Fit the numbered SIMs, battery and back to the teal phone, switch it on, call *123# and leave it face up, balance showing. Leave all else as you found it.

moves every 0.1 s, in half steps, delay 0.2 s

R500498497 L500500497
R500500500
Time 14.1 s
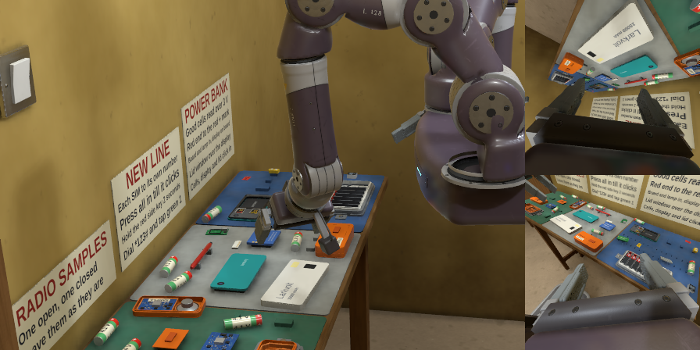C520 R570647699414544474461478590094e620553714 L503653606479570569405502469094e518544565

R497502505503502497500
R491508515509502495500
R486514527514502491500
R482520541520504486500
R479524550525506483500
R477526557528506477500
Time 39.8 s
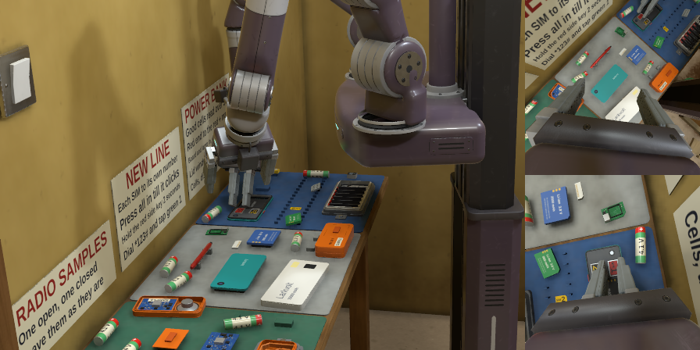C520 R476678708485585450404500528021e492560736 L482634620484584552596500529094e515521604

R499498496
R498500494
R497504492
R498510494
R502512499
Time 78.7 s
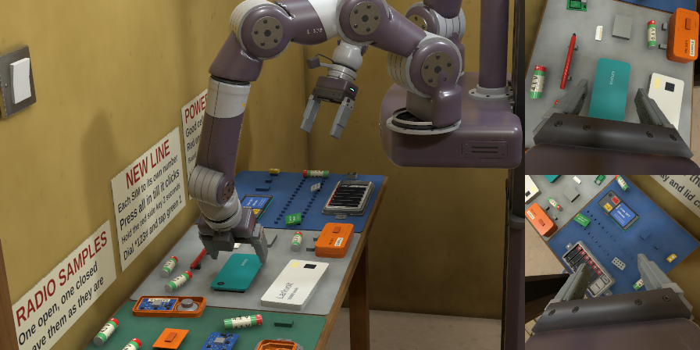C520 R525648742459584463433500574086e570540737 L481673630515581556597501474085e496561603

hold
hold
L503498500
L503498503
hold
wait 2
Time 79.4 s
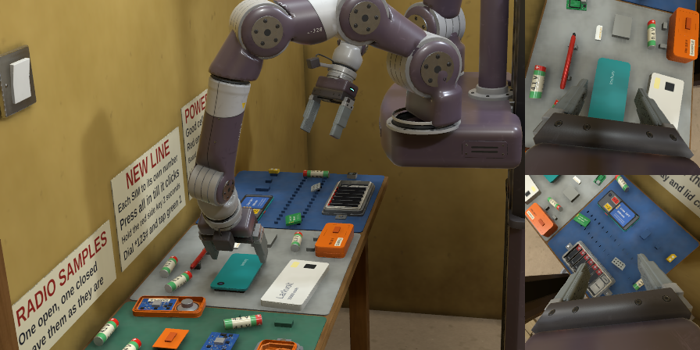C520 R525648742459584463433500574086e570540737 L481673630515582556597501474085e496561603

L503506503500500500495
L502516507
L502522507
L503522506
L501516504499500501500
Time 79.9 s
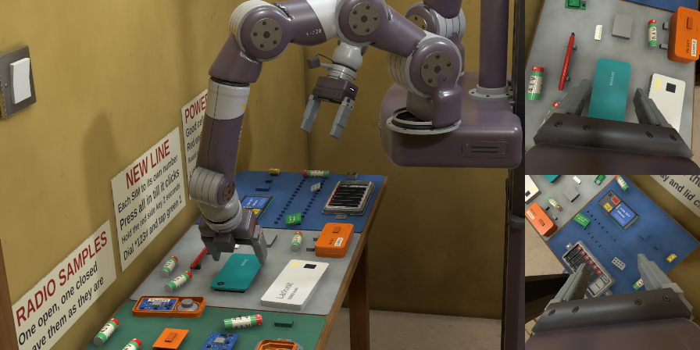C520 R525648742459584463433500574086e570540737 L481675631515582556597500474080e496563604

L501510501
hold
hold
L501498499500500500489
hold
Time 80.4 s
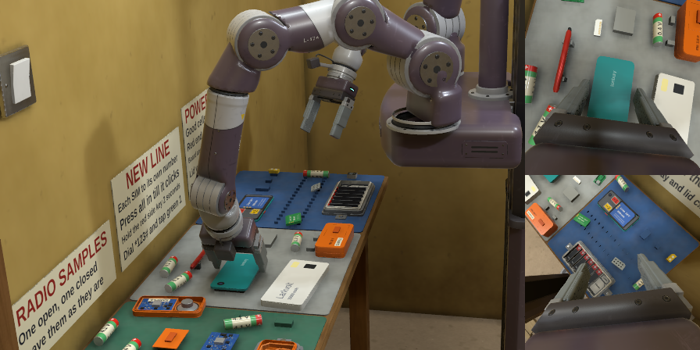C520 R525648742459584463433500574086e570540737 L481679632515582555597500474080e495566605

hold
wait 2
L501496501
L501490501
L503480500
L503472500
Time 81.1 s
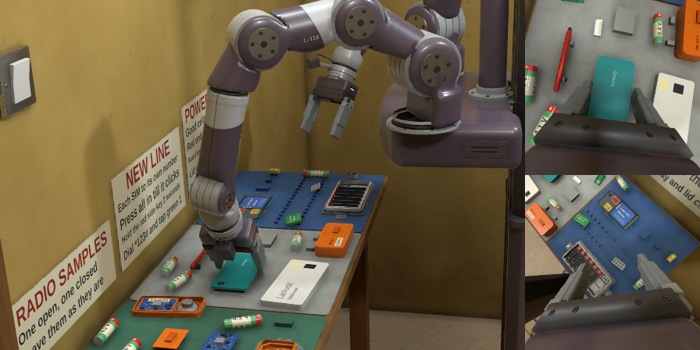C520 R525648742459584463433500574086e570540737 L481679632515582555597500474071e495566604

L503472500
L503478500
L500488500
L500494500
hold
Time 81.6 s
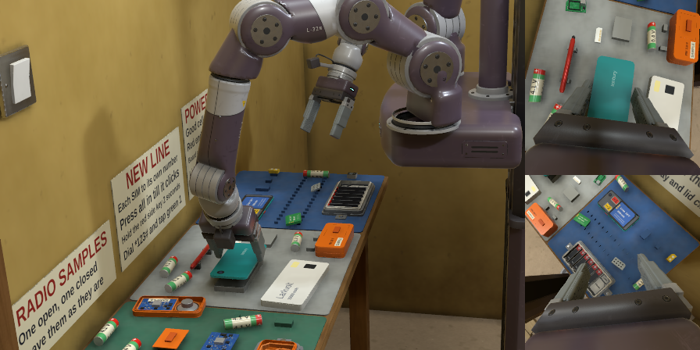C520 R525648742459584463433500574086e570540737 L481673632515582555597500474071e496561605

L503498500
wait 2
L505498515
L506498534
L508498561
L512498583
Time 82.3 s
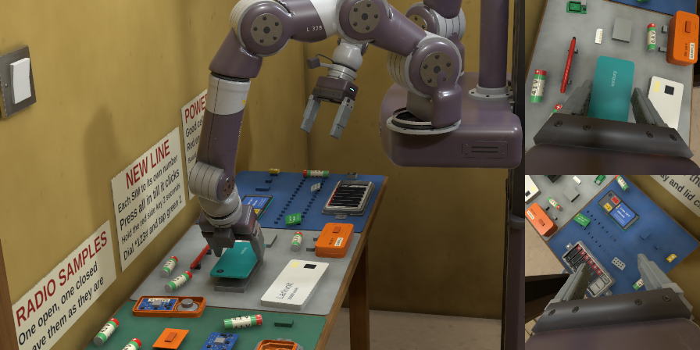C520 R525648742459584463433500574086e570540737 L481673633515582555597500474071e496560606

L515498600
L516498607
Re501500499 L518498609e499496582
L518498609
L516498610503498500500
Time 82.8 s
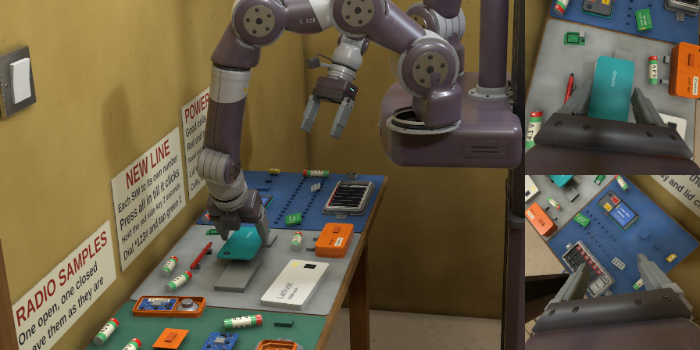C520 R525648742459584463433500574086e570540737 L484673655515583554596500474071e496559622

L516498610
L515496609
L516496607
L515498609
L516498607
